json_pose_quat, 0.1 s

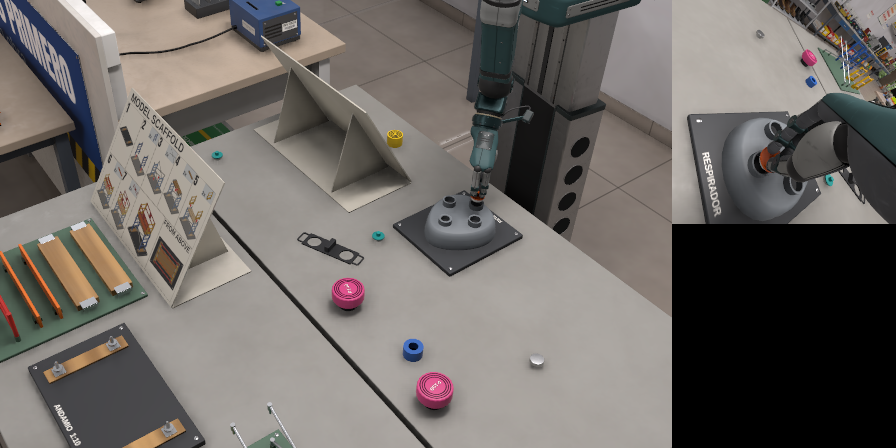R 320 250 102, 5 -1 -100, 71 70 2, 1, tips 15 39 125, 24 56 126, 6 56 125. Base. Camera 1303 1375 1269, -36 -66 -66, -88 48 0
{"arm": {"position": [0.320, 0.250, 0.102], "rotation": [0.023, 0.385, 0.923, 0.003], "gripper": 0.001, "thumb": [0.015, 0.039, 0.125], "index": [0.024, 0.056, 0.126], "middle": [0.006, 0.056, 0.125]}, "base": [0.000, 0.000, 0.000]}

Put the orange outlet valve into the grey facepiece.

{"arm": {"position": [0.319, 0.249, 0.093], "rotation": [0.030, 0.379, 0.925, 0.001], "gripper": 0.000, "thumb": [0.016, 0.044, 0.123], "index": [0.024, 0.054, 0.125], "middle": [0.006, 0.054, 0.125]}}
